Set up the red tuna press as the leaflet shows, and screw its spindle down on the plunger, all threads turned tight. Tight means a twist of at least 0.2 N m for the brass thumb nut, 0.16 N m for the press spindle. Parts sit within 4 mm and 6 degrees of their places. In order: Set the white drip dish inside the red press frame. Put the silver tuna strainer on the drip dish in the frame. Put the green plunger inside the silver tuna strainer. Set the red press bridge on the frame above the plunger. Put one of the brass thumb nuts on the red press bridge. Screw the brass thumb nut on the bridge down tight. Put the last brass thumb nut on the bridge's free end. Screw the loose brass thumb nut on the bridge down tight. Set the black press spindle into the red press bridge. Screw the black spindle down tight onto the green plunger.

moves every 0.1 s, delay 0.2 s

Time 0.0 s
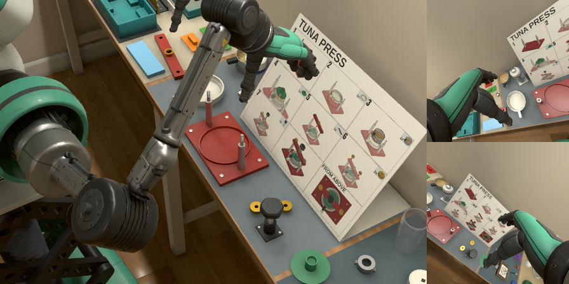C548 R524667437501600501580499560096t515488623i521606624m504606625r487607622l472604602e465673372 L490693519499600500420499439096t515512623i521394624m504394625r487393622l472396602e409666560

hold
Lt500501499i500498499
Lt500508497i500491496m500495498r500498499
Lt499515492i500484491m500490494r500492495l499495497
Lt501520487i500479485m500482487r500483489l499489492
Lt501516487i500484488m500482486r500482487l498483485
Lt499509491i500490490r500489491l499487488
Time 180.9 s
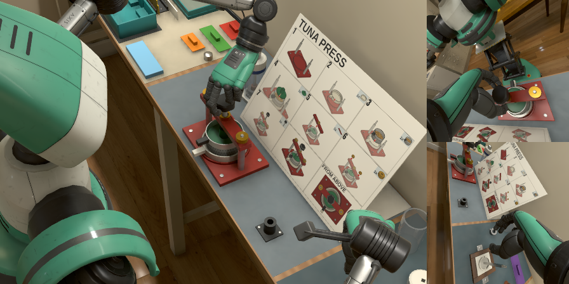C548 R558721385500600500523500597034t515522624i523571626m506571625r490540566l479539560e504700300 L506725485499600501550500586052t515487624i524420625m507419625r490459558l478459553e441668514

L499498500499441499500t500499500r500500503
L499499499499441499500r500500502l501500502e447500514
L499499499500442499500r500500502
L499499499500446499500r500500502l501500502e459491502
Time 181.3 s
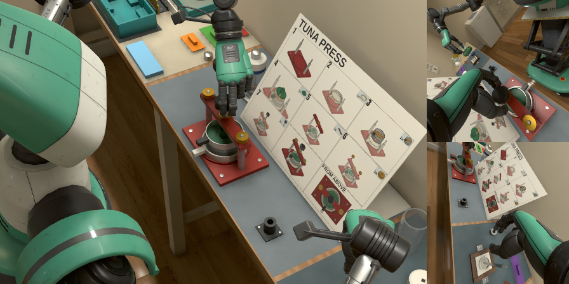C548 R558721385500600500523500597034t515522624i523571626m506571625r490540566l479539560e504699300 L506725485499600500466499594051t515486624i524420625m507420625r490459563l478461557e419670522

L499499499500450499500r500500502l500500502
L500499499500454499500e478482494
L500500499499458499500r500501501e487485494
L500500499499461499500e494495498
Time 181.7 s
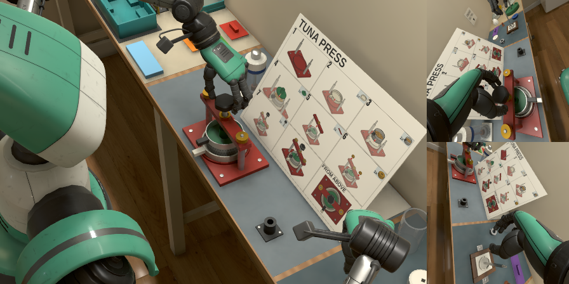C548 R558721385500600500523500597034t515522624i523571626m506571625r490540566l479539560e504700300 L506725485499600501411499545051t515486624i524420625m507420625r490459566l478461559e406664522

L499500499500460500500e504504501
L500500500500456500500e514509503
L501499501500452500500e524506502
L501499500500447500500
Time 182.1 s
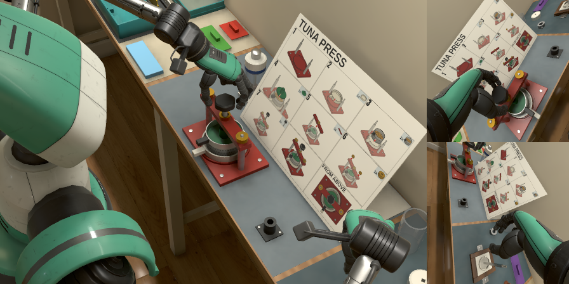C548 R558721385500600500523500597034t515522624i523571626m506571625r490540566l479539560e504700300 L505725485499600500401499487051t515486624i524420625m507420625r490460566l478461559e406665522

L501500499500443500500
L501500500501441500500
L500500500500441501500e554479472
L500500500500441501500e550479467
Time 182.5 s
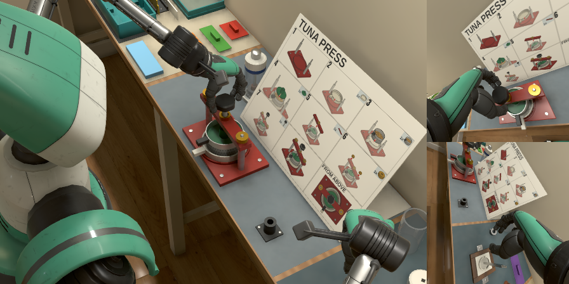C548 R558720385500600500523500597034t515522624i523571626m506571625r490540566l479539560e504699300 L506725485501600499442500419051t515486624i524420625m507420625r490460566l478461559e424659517

L500500500500440501500
L499499499500440501500e541497472
L499500499500441502500e534494471
L499500500499441501500e527490470
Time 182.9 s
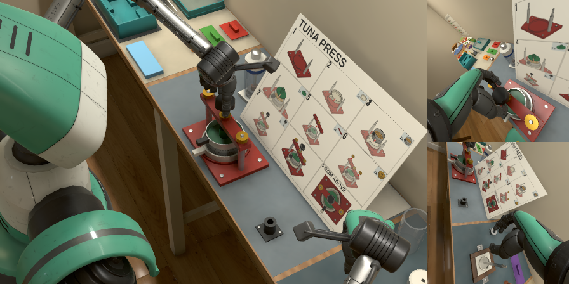C548 R558721385500600500523500597034t515522624i523571626m506571625r490540566l479539560e504700300 L506725485501600500525500403051t515486624i524420625m507420625r490460566l478461559e443654505

L500499499499445500500e520496478
L500498499500465500500
hold
L500500501500498500500
